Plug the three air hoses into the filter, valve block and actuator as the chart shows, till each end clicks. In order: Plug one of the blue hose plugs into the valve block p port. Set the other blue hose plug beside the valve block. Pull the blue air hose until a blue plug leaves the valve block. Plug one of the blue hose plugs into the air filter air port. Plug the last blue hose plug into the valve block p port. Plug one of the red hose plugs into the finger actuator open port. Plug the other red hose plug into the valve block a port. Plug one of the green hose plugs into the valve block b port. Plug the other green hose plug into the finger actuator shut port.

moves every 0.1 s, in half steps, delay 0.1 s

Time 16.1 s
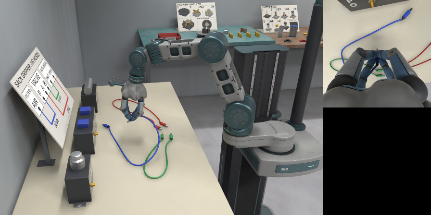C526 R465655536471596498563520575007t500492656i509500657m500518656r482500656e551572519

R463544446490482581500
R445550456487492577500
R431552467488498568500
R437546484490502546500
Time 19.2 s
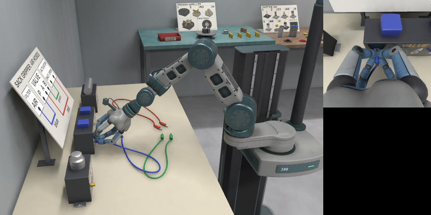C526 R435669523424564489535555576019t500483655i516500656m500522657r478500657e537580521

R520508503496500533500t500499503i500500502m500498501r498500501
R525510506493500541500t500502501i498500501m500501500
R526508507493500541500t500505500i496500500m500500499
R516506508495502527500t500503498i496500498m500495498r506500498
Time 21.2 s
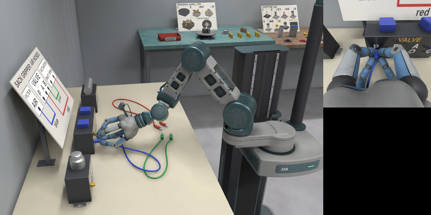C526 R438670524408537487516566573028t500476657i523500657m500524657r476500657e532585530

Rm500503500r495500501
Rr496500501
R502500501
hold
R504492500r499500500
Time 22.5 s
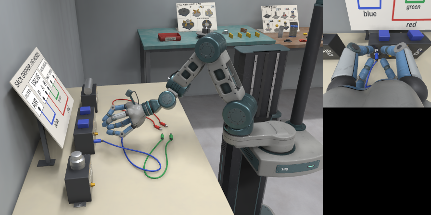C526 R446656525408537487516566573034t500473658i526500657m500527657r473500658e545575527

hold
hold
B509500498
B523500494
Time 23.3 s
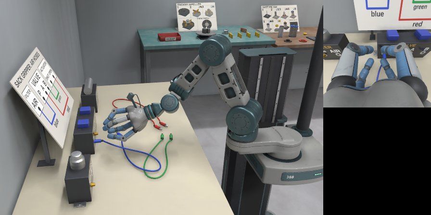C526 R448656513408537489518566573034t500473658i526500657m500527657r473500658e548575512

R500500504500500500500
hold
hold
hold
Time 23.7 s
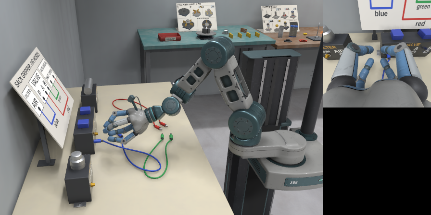C526 R449656512408537490518566573034t500473658i526500657m500527657r473500658e548575510

R520490510499512497500 B500500500
R537482523500528493500
R540484534500548488500
R528496546499566483500
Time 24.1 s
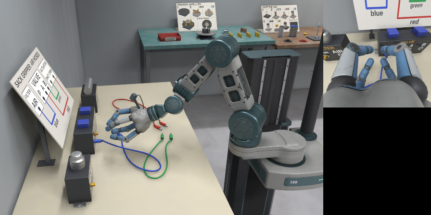C526 R453654514408539498526566571034t500473658i526500657m500527657r473500658e553572505

R515502552496578481500
R508502552494584482500
R503508552493584484500
R499516551491584485500
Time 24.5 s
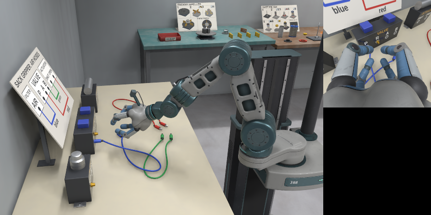C526 R457655526424551540564562545034t500473658i527500657m500527657r473500658e556573483

R494528551490584486500
R492538547489578488500
R495546535491558492500
R498544522495534497500
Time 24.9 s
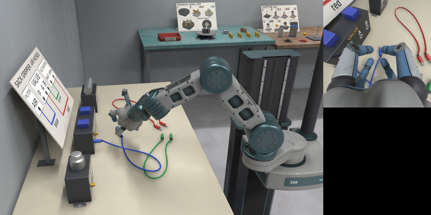C526 R457662538466562570583555491034t500473658i527500657m500527657r473500658e534589476

R499526509498514499500
R499508502500504500500
hold
hold
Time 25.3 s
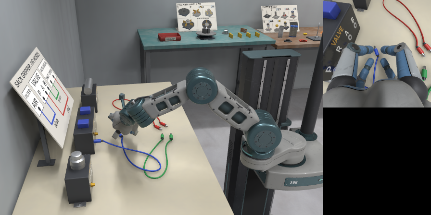C526 R457666540474564573582554481034t500473658i527500657m500527657r473500658e531593477

R496508514500494500500
R491514525500486500500
R492518532500476500500
R492520528502468501500
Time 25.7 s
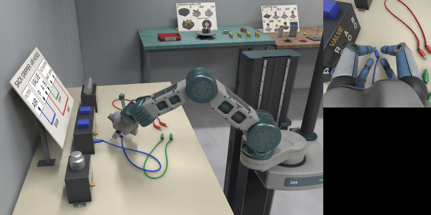C526 R455668544469564571583554487034t500473658i527500657m500527657r473500658e532591481

R494522525502466501500
R495524520500466500500
R498528515499476502500
R498528511499488502500
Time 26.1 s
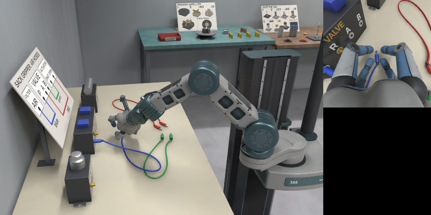C526 R454673548454563562584554507034t500473658i527500657m500527657r473500658e535588487

R498524503
R501518503t500506500i495500500m500495500r506500500
R502512501
R500508500t500506500i495500500r506500500
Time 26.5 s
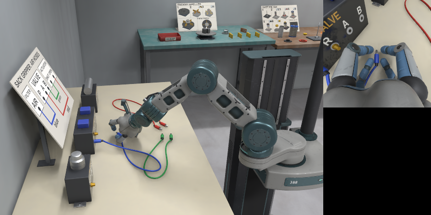C526 R453678549451563561583555510032t500474658i526500657m500526657r475500658e534590489

R500506500t500506500i495500500m500496500r503500500
Rt500506500i495500500m500501501r499500500
Rt500506499i495500500m500502500
Rt500506500i495500500r499500500
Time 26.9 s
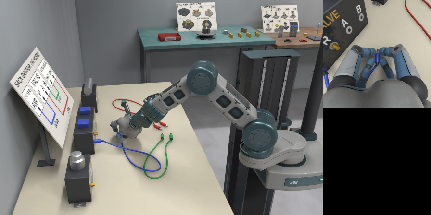C526 R453678549451563561583555510018t500484658i519500658m500521657r479500658e533590489

Rt500505500i495500500
Rt500505500i495500500
Rt500506500i495500500
Ri494500500
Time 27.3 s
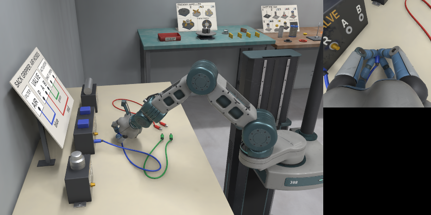C526 R453678549451563561583555510013t500490658i514500658m500522657r479500657e533590489

Ri494500499
Rt500503499i493500499
Rt500507496i490500495m500494498r508500497
Rt500514492i481500488m500484493r518500492
Rt500520487i471500479m500475486r527500484
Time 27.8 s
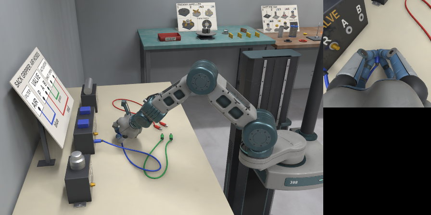C526 R453678549451563561583555510010t500492658i511500659m500521656r480500657e533590489

Rt500521486i470500478m500474485r528500483
Rm500474485r527500483
hold
Rm500475485
R500492500
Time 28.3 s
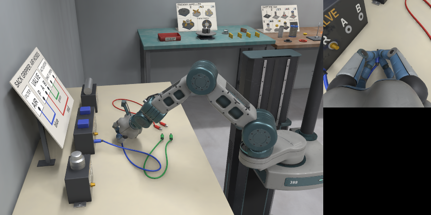C526 R453679549451563561583555510006t500494657i511500658m500519656r482500656e533590489

R500484500
R500470500
R501460498498500499500e516476501
R509446496493500493500e526464504
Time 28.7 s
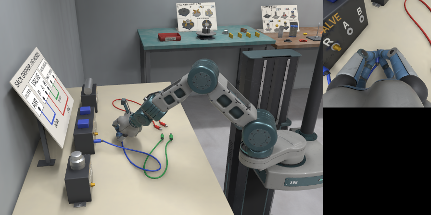C526 R453674549451563560583555510006t500494657i511500658m500519656r482500656e536587489

R517436492482500484500
R521432478462496470500
R521432463446492455500
R518438452439484446500
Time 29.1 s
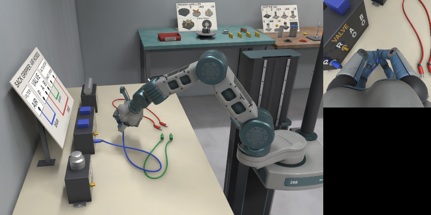C526 R457664546459576550589546503006t500494657i511500658m500519656r482500656e541580490

R516448440444474446500
R518458422459460456500
R519466406475450468500
R518478391487440483500
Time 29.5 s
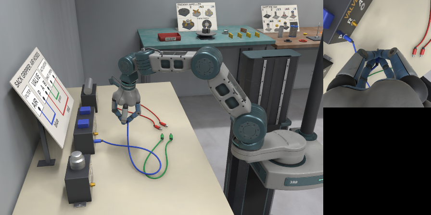C526 R462652530488599510599510514005t500494657i511500658m500519656r482500656e537581500

R511490387494436494500
R506502384497436498500
R501510385499438502500
R496522389502444520500
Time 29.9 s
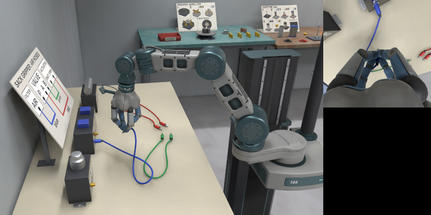C526 R464651506490600502583507556005t500494657i511500658m500519656r482500656e541579491

R493530397500454542500
R493534409496468563500e589458466
R501498506499502497500e496502502
hold
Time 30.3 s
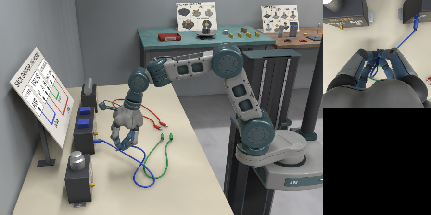C526 R461656487464593497559525577005t500495657i511500658m500519656r482500656e553573484

hold
hold
hold
R490516482499498525500
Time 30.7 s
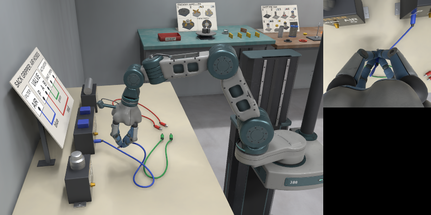C526 R463654492477597499566516574005t500495657i511500658m500519656r482500656e548575485

R484532457496494547500
R487534442495490558500
R484536446494490560500
R482538449494492560500
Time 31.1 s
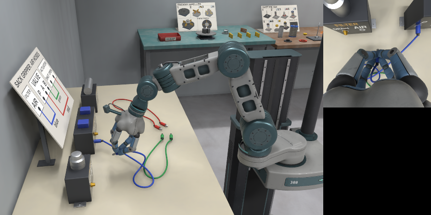C526 R458660483447585495553537576000t500494657i511500658m500509651r488500654e557572480

R484536450493492557500i470500479m500487492r520500487
R478538463495496542500t500500501i495500500m500508507r497500504
R474538481497500524500
R482524491498500511500i494500499m500506506r499500503
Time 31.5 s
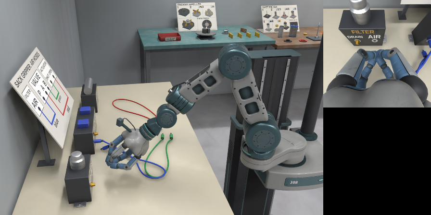C526 R453668475423562489534555576000t500493658i512500660m500511653r486500656e552575479

Rm500500503r504500501
Rm500497501r505500500
Rm500495500r506500500
Rt500495499i501500497m500500499r500500499
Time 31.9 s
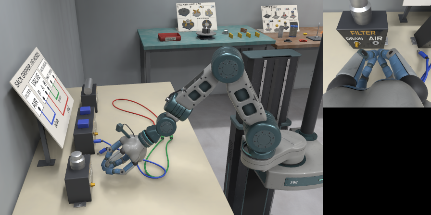C526 R452669474421560489532556576002t500492659i512500661m500513658r486500659e550576479

R500496500t500483499i513500497m500513500r488500499
R503492499t500485498i514500497m500514499r487500498
R518490502t500487499m500512500r489500499
R535490505
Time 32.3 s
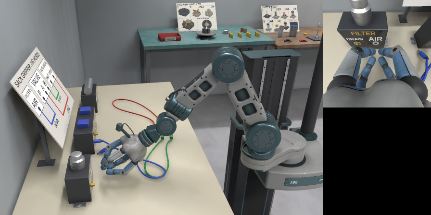C526 R452668474421560489532556576027t500477657i523500658m500523657r477500657e552575479

R541490507
R536496506
R520500503
R506500501
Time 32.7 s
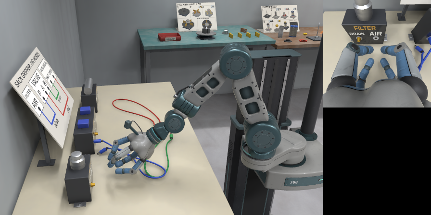C526 R460667475421560489532556576034t500473657i527500657m500527657r474500657e557572479

hold
R500500500
R501498503
R508486521500506500500
R515474544499514497500
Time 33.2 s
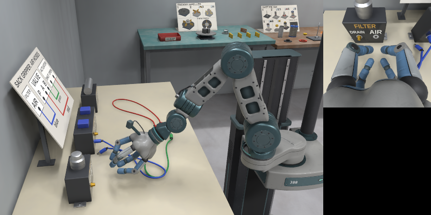C526 R461666477421560490533556575034t500473657i527500657m500527658r474500657e559572479

R505476571501526491500
R489488594501538487500
R476498603498546485500
R472508605496548483500
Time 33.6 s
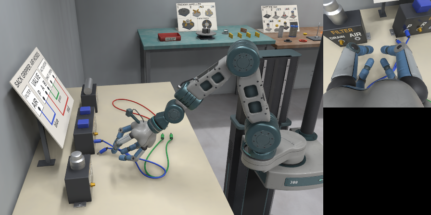C526 R460663496426566509555553564034t500473657i527500657m500527658r474500657e561571479

R471518604498546485500
R469530596497542486500
R476536570498530492500
R486536541500516496500
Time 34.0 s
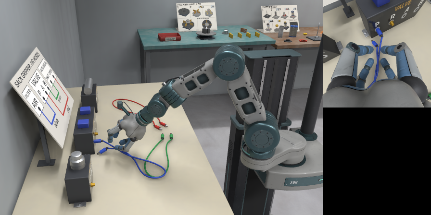C526 R455668514437573526575549545034t500473657i527500657m500527658r474500657e552575482

R494522517501506498500
R499508506
hold
hold
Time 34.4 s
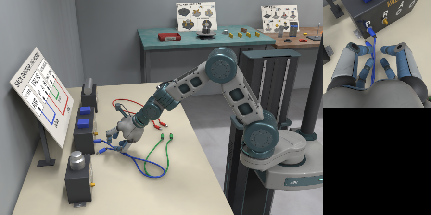C526 R454672518439574529578548541034t500473657i527500657m500527658r473500657e547578484

R500520500500502500500
R500536500
R499534497
R501522498t500505500i495500500m500495500r503500501
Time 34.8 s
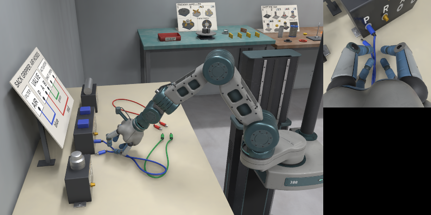C526 R453677518439574529578548541034t500473657i527500657m500527658r476500656e544580484

R503516499r502500501
R502516501t500505500m500495500r501500502
Rt500505500i495500500m500495500r501500502
Rt500505500i495500500m500495500r500500502
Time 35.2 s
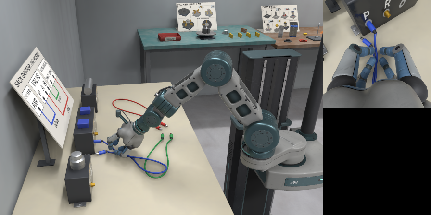C526 R453678517439574529578548541022t500479657i522500657m500521657r484500655e543581484

Rt500505500i495500500m500495500r500500502
Rt500505500i495500500m500495500r500500502
Rt500505500i495500500m500495500r500500503
Rt500505500i495500500m500494500r500500502
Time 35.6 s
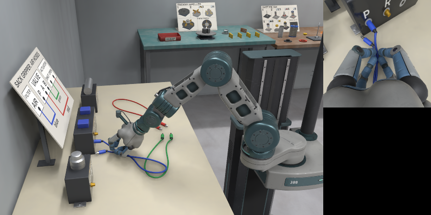C526 R453679517439574529578548541012t500486657i516500657m500517658r487500656e543581484

Rt500505500i495500500m500493499r501500502
R501506503t500505500i495500500m500492499r502500501
R512506500t500506500i495500500m500497498r503500501
R526506495t500507499i494500499r504500500
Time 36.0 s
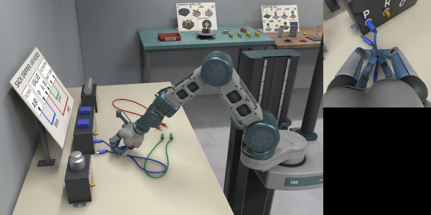C526 R454678517439574529578548541008t500489659i512500658m500516660r488500657e544580484

R550506488t500508499i493500499r505500500
R570508482t500509498i492500499r506500500
R578506480i491500498r506500499
R575506481r508500499e540476489
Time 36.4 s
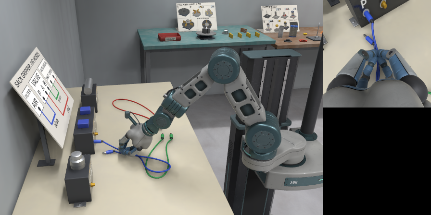C526 R464678515438573529577549541004t500490661i511500661m500514658r490500659e549578482

R562506484t500510495i490500495m500497498r507500496
R546506491t500513494i486500493m500493497r511500494
R528504494t500506495i493500495m500498498r504500495
R514496497t500493497i507500497m500507500r492500498
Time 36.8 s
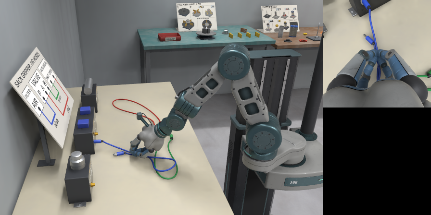C526 R474678512438573529577549541003t500490661i510500661m500512657r490500659e556574480

R507478500t500484497i515500497m500513500r485500498
R503458499499500497500t500483499i515500498m500514501r483500499
R501438498t500490499m500511501r488500500
R500430500m500505501r495500500
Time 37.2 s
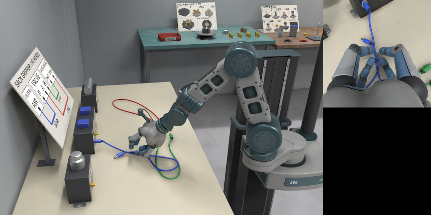C526 R475671512440574529578548541033t500474658i524500658m500526657r475500657e563571478

R500450500m500501500
hold
hold
hold
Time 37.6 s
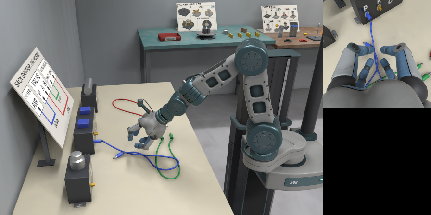C526 R475664512440574529578547541034t500474657i526500658m500527658r473500657e567569477

hold
hold
hold
hold
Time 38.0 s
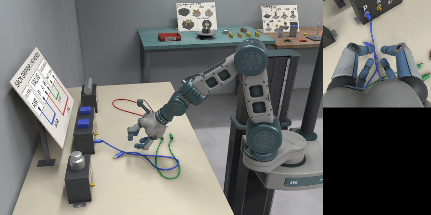C526 R475664512440574529578547541034t500474657i526500658m500527657r473500657e567569477

R499498502500498500500
R493484503500486500500
R489470507500470500500
R483468513500450500500
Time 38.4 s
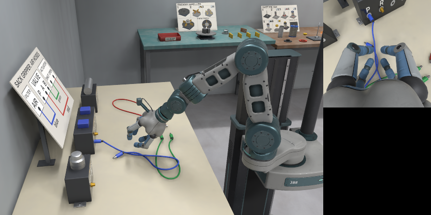C526 R474661512437574523573547549034t500474657i526500658m500527657r473500657e569569479

R475476513500434500500
R472488515500426500500
R472498515499424502500
R472510515499424502500
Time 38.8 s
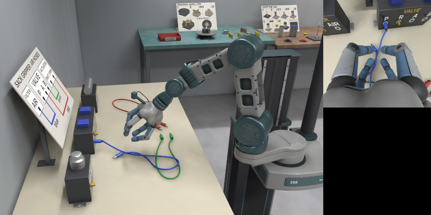C526 R468659514434575490541546578034t500474657i526500658m500527657r473500657e564569496

R474522515499428502500
R482532510497446501500
R490534505497466501500
R497522501499484502500
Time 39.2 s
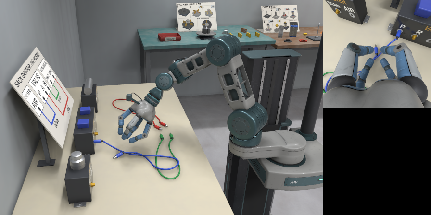C526 R464664516443575465508547588034t500474657i526500658m500527657r473500657e551575514

R500508500499494502500
hold
hold
R486508492
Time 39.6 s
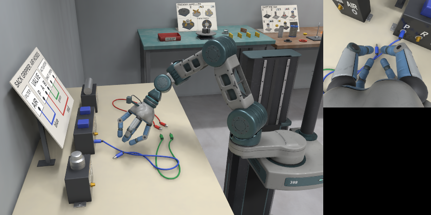C526 R464665516444574464505547588034t500474657i526500658m500527657r473500657e551576516

R471520482
R461534476499498502500
R461544476498496503500
R473540483
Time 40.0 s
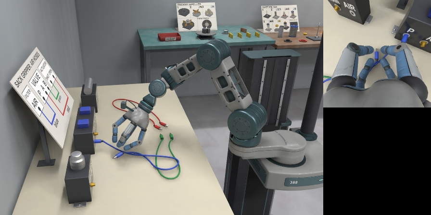C526 R457672511444573462503548588034t500474657i526500658m500527657r473500657e543581517

R485534490
R496524495499500502500
R498518499
R502512501
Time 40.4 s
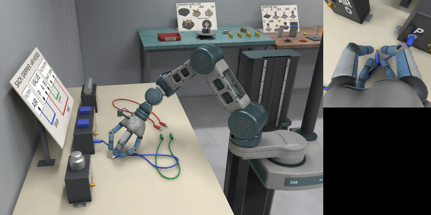C526 R455677510443573461502549587032t500474657i526500658m500525657r473500657e540584518

hold
R506506499m500503502
R507506500m500504502
R511506502
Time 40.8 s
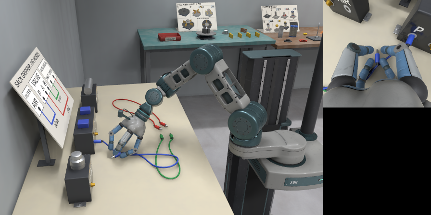C526 R455678510443572461502548588030t500474657i526500658m500523656r473500657e540584518

R511506502t500505500i495500500m500499502r505500500
Rm500498501
R506508499t500505500i495500500m500498501r505500500
Rt500505500i495500500m500497501r505500500
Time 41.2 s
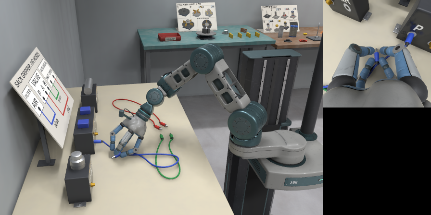C526 R456678511443572462502548588023t500478657i522500658m500520657r477500658e540584519

Rt500505500i495500500m500497501r500500499
Rt500505500i495500500m500497501r499500500
Rt500505500i495500500m500496501
Rt500505500i495500500m500495500
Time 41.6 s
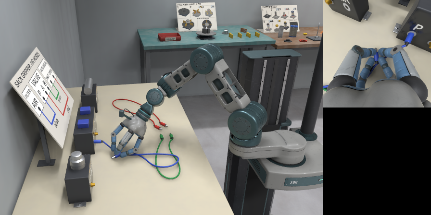C526 R456678511443572462502548588013t500485658i516500658m500517658r477500658e540584519

Rt500505500i494500500m500495500r501500500
Rt500505500i494500500m500494500
Rt500505500i494500500m500494500
Rt500506499i493500499m500493499
